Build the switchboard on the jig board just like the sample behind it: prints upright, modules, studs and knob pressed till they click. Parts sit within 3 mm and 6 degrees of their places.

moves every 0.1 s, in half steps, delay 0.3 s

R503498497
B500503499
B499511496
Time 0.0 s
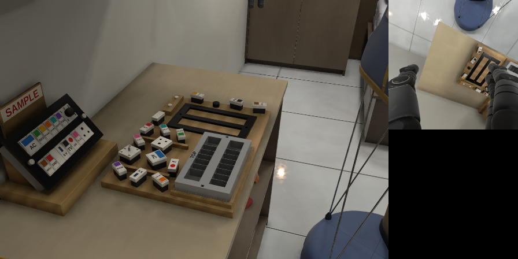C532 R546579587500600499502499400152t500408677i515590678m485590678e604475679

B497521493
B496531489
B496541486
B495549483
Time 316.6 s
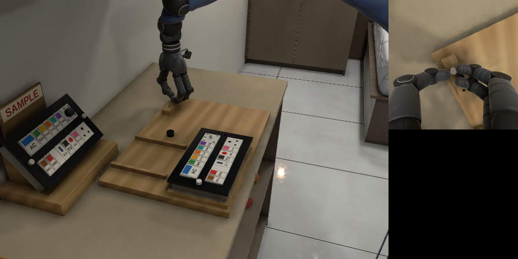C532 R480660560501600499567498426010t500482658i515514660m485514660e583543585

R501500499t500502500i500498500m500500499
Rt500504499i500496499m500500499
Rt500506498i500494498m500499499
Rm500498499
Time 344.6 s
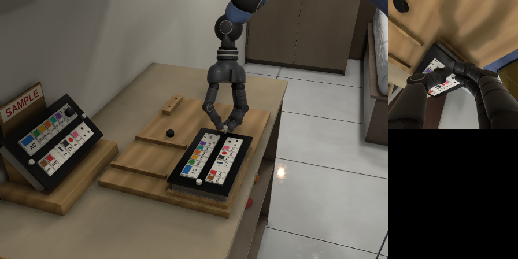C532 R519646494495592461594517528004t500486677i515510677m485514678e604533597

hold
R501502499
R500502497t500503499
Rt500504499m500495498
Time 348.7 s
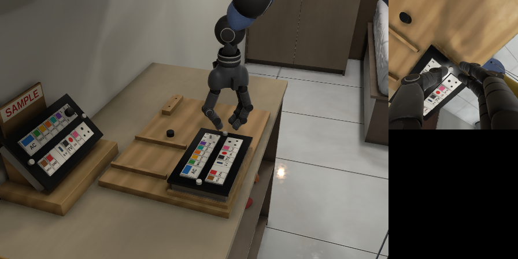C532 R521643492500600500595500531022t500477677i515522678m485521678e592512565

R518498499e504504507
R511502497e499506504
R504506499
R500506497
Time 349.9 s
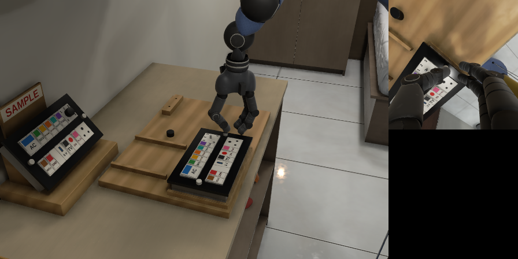C532 R524647492497600499595503531016t500483673i515522678m485521678e591518571

R510502502t500488507
R508498500t500488506
R506498500t500489505
hold
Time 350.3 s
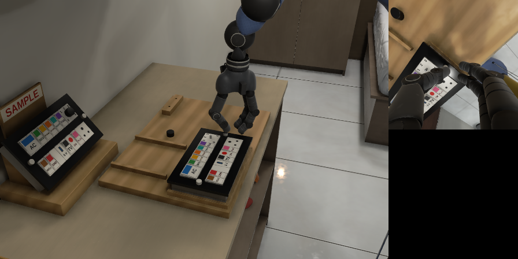C532 R525646492498600499595502531019t500480676i515522678m485521678e592518572

Rt500491503
Rt500492502
Rt500493501
R500502497t500492501i500501500m500501500
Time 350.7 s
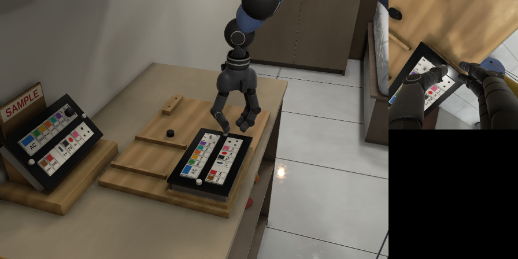C532 R526645492499600499595501531023t500476679i515522678m485521678e592517571

R494498500t500492501
R484492504t500494500
R460492511t500501499e490500487
R437496519t500506498e482504481
R416498525t500507498e471512478
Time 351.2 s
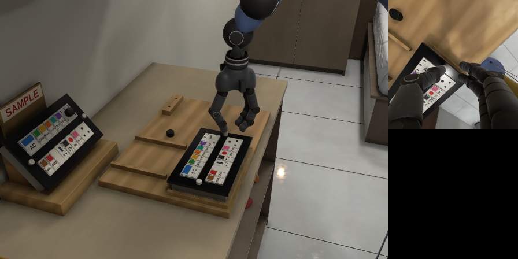C532 R524645493500600500595500531031t500469679i515523678m485522678e591517571

R403498532e461534488
R399498534e452548494
R399498534
R403498529
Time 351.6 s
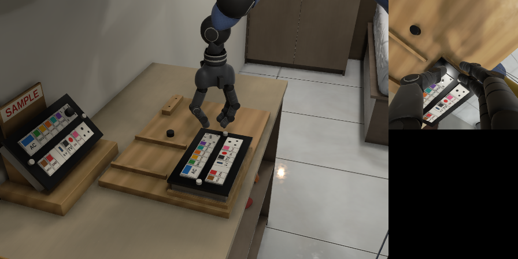C532 R509644498500600500595500531025t500475677i515523678m485522678e588518567

R412500527
R430508520
R453520515e468536490
R479528507e473548509
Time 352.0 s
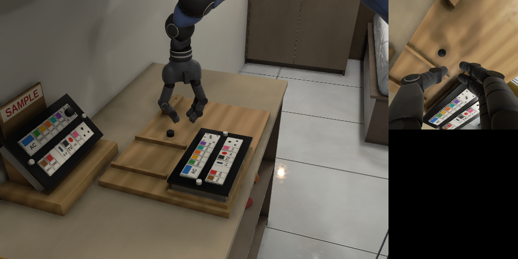C532 R487645505501600499595499531024t500476677i515523678m485522678e579525563

R496532501e480542514
R501522499
R501506496
hold
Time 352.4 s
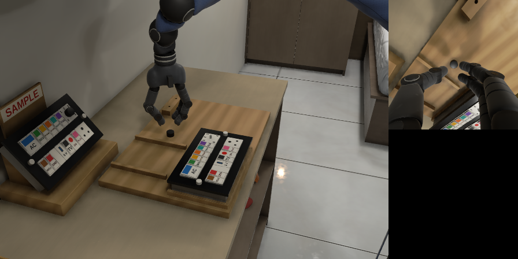C532 R478650509500600500595500531024t500476677i515523678m485522678e572532561

hold
hold
hold
hold
hold
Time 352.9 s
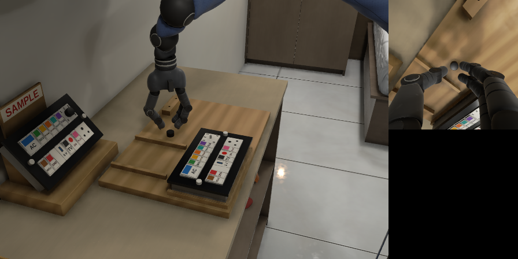C532 R478652509500600500595500531024t500476677i515523678m485522678e571534562

hold
hold
R503496500
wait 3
R501502499
R501508499
R503518500
R503526500
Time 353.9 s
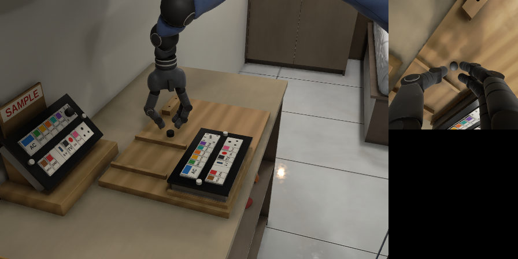C532 R478652509500600500595500531024t500476677i515523678m485522678e571535562

R501528499
R501522499
R501510499
hold
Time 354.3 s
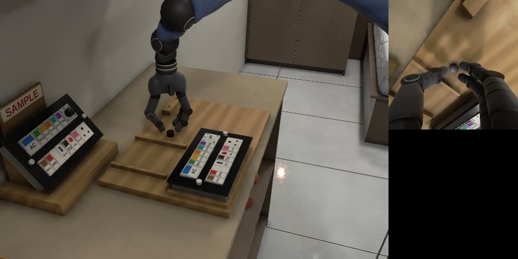C532 R479656509500600500595500531024t500476677i515523678m485522678e570537563

hold
Rt500504500i500495500m500495500
Rt500505500m500494500
Rt500505500i500495500
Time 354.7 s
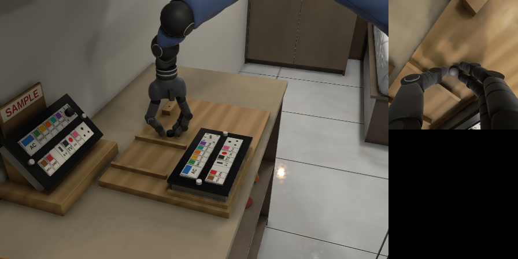C532 R479660509500600500595500531024t500476677i515523678m485522678e570539563

Rt500505500i500495500m500494500
Rt500503499i500498499m500496498
Rt500505497i500497498m500494497
Rt500507497i500496498m500492497
Rt500505498i500497499m500494498
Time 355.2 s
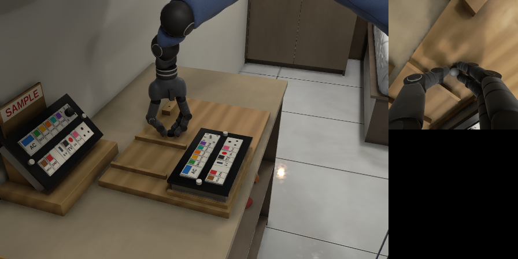C532 R479659509500600500595500531015t500481677i515517678m485520679e570539563

Rt500504499i500499500m500495499
hold
hold
R507486493i500498499
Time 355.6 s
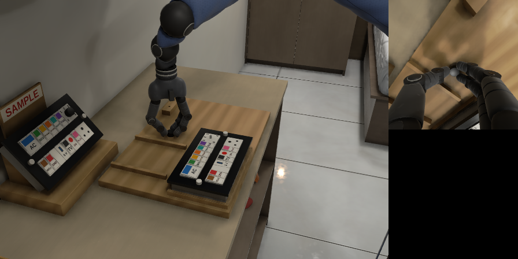C532 R478660509500600500595500531013t500482676i515516677m485518678e569539563

R516470488
R536444471
R556424454
R572424439e530454496
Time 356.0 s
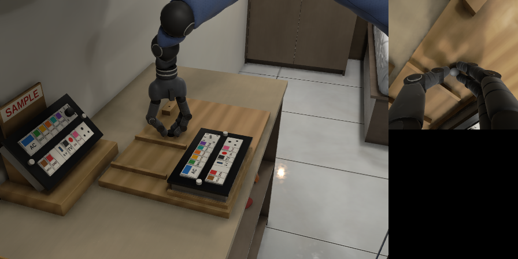C532 R479659509500600500595500531013t500481676i515516678m485518679e570538563

R580440433t500505498m500494498e526460495
R582466432t500506497i500497499e517476497
R577488436t500507497
R560500450i500496499m500493497
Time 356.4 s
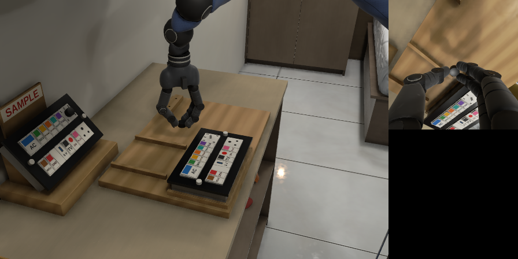C532 R490645500499600500595501531013t500481676i515516677m485518679e576529564

R540502464m500492497
R522506479
R509508492
R503508497
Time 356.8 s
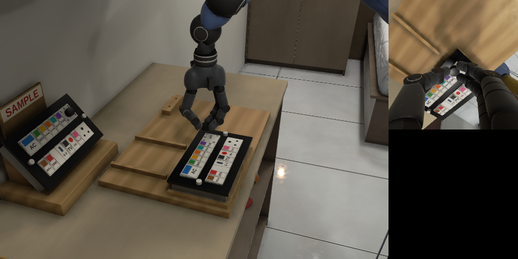C532 R506641487499600500595501531013t500482676i515516677m485518678e580525564

hold
hold
hold
hold
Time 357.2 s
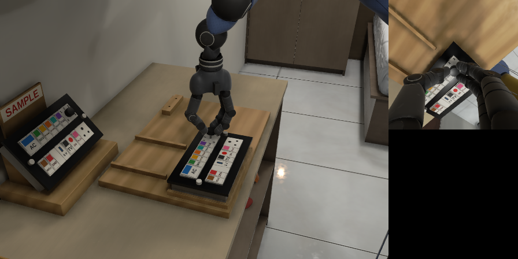C532 R508643485500600500595500531012t500482676i515516677m485518678e579526564

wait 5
R501498499
R501502499
R501506499
R500508497
R500510497
R503508497
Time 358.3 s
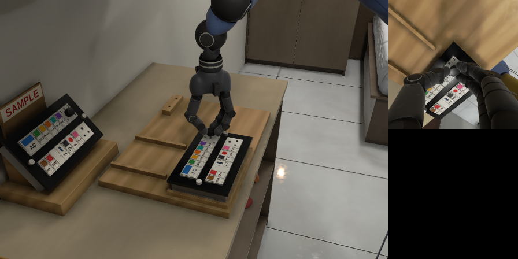C532 R508644485500600500595500531012t500482676i515516677m485518678e579526564

R503506497
hold
hold
hold
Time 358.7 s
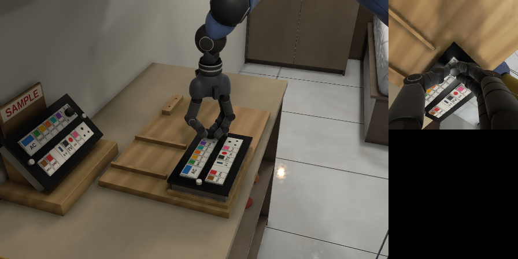C532 R508646485500600500595500531012t500482676i515516677m485518678e578528565

Rt500503499i500498500m500496499
Rt500501500i500499500m500499500
Rt500498500i500502500m500502500
Rt500497500i500503500m500503500
R501498499t500496500i500504500m500504500
Rt500495500i500507500m500505500
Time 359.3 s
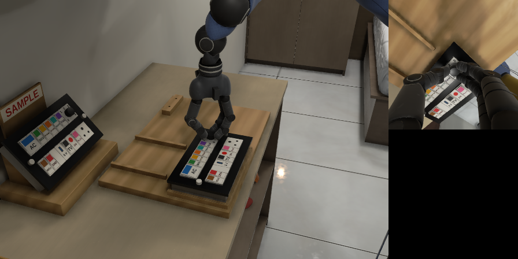C532 R508646485500600500595500531013t500481676i515516678m485519679e578528565

hold
hold
hold
hold
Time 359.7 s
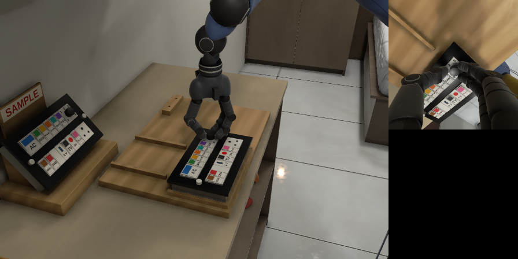C532 R508646485500600500595500531022t500477676i515520678m485523679e578528565

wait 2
R500492497
R500484497
R504476499
R510474499
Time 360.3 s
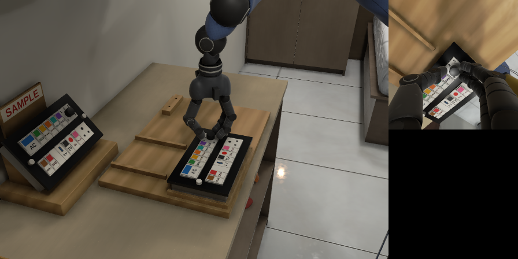C532 R508646485500600500595500531027t500475676i515524678m485525679e578528565

R520478503e514486506
R531486509
R534494509
R528498506
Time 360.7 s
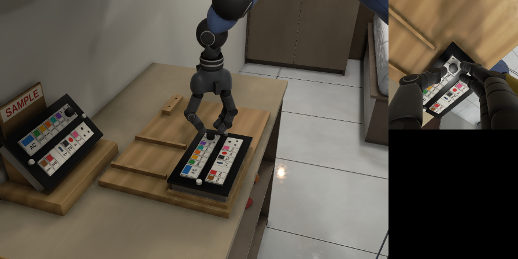C532 R509642485500600500595500531027t500475676i515524678m485525679e579526565

R518500502
R508504500
R503508500
R501512499
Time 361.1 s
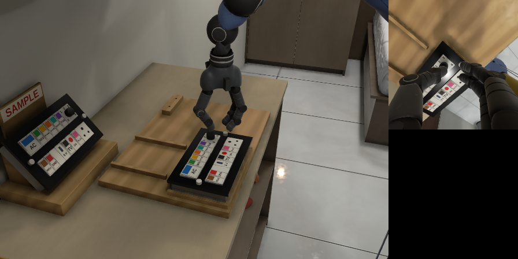C532 R515641487499600500595501531027t500475676i515524678m485525679e583524569

R500516497
R499524496t500499501
R500532497
R501532499t500495503
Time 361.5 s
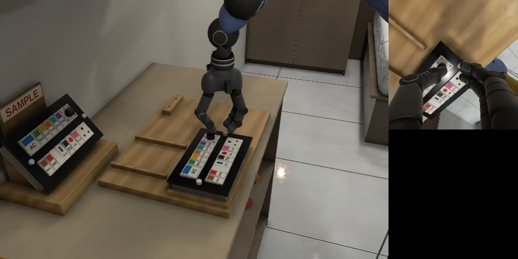C532 R516643487500600500595501531026t500476676i515524678m485525679e583525569

R504532499
Rt500492505
R507522499t500490505
R510506499t500489506
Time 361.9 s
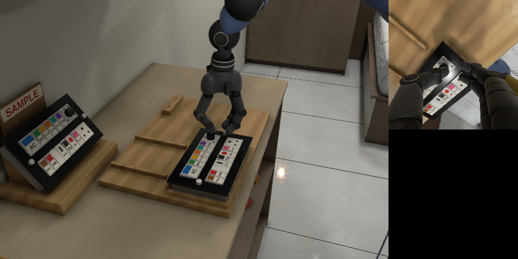C532 R515644487497600499595503531022t500480673i515524678m485525679e582527570

R510498499t500489506
R507496499t500489505e497494489
hold
R503500497
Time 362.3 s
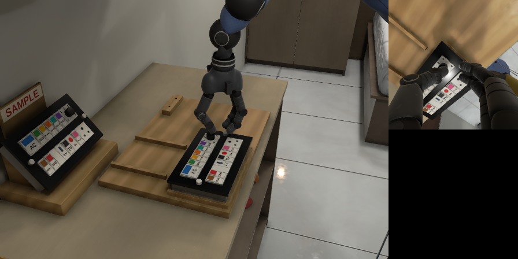C532 R515644487498600499595502531025t500477676i515524678m485525679e583527571

hold
Rt500494501
R500502497
R500496497t500495500
R500488497t500496500
R503470497t500494499i500507501m500507500
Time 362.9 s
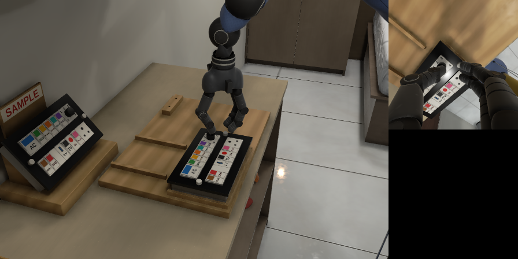C532 R516643488499600499595501531030t500472678i515524678m485525679e583525570

R503448497t500490498i500516500m500515499
R504436499t500483498i500523500m500522499
R507436499t500478499i500527500m500526500
R510436499t500475500i500528500m500528500e524468493
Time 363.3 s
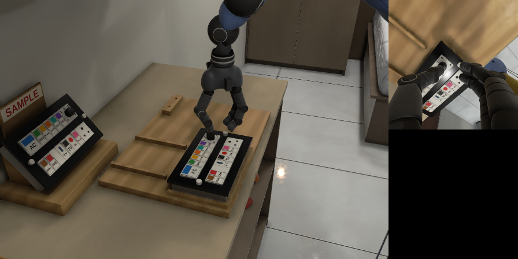C532 R516640487500600500595500531036t500467678i515525678m485526679e584524569

R514438500t500473500i500528500m500528500e528468495
R518436502t500472499i500528499m500528499e536458491
R520436503t500473499i500527499m500527499e546446481
R517440500t500481500i500518500m500518500e540454484
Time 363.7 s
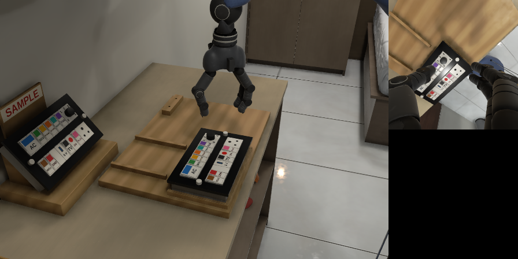C532 R517627488500600499595501531088t500444677i515554679m485554679e590517569

R514454500t500491500i500510500m500510500e526476492
R507470502
R503484500
hold
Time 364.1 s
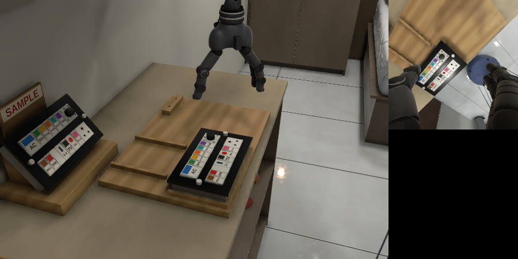C532 R521613488499600500595501531152t500410677i515588678m485588678e599507566

hold
hold
hold
hold
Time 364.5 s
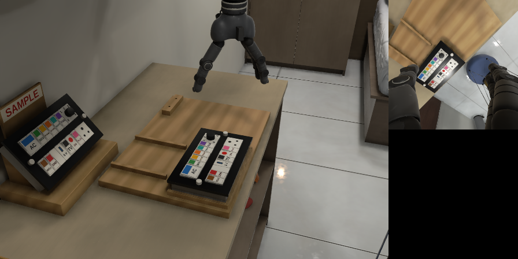C532 R522609489500600500595500531152t500408677i515591678m485591678e601505565

hold
hold
hold
hold
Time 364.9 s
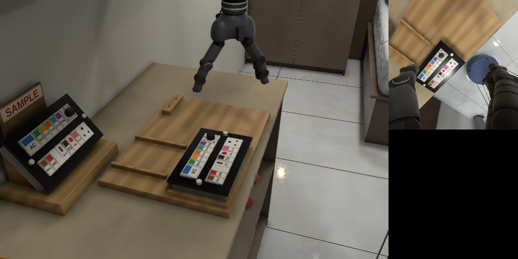C532 R522609489500600500595500531152t500408677i515591678m485590678e601505565

hold
hold
hold
hold
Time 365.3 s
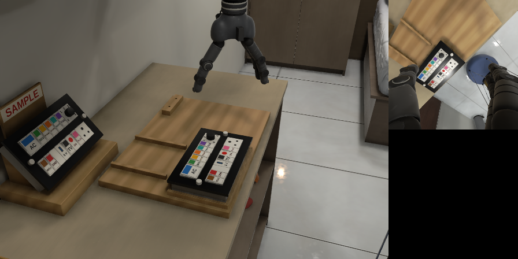C532 R522609489500600500595500531152t500408677i515591678m485590678e601505565

done
